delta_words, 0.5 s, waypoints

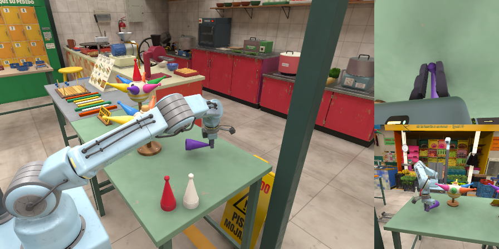R 113 549 897, 7 99 15, 12 14 -98, 17. Camera 1421, 0 44 90, 100 1 0

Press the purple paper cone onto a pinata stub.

R left 58 up 56 near 108 tipaway 4 cw 29 tipright 12 close 17
